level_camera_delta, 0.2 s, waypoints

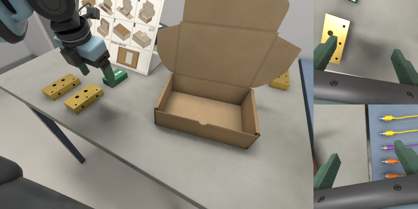R 422 216 198, 25 84 48, 93 -7 -36, 90. L -168 262 356, 5 98 19, 88 5 -48, 90. Base. Head 19 47. Camera 379, 0 73 68, 100 0 0

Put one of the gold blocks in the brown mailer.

R543499541502507502500 L446518512485506505500 B500500500 E500500
